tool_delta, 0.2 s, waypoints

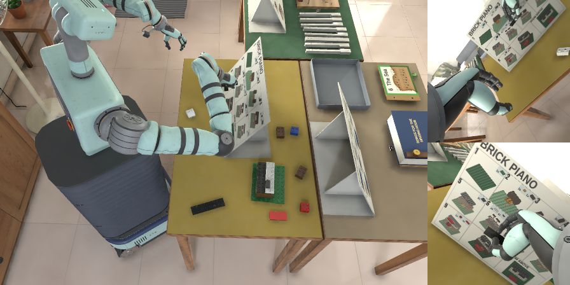R 53 1071 907, -7 98 21, 100 6 4, 5, tips 15 26 91, 16 50 92, 6 37 58. L -166 1056 1114, 0 100 0, -100 0 5, 39, tips 12 -13 104, 18 -65 105, 3 -65 105. Base. Camera 2014, 0 86 52, 100 0 0

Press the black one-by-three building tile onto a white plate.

R473514448500500503497t500502499i500499499m500500500 L500500500500500500501t500500500i500499500m500499500 B500500500
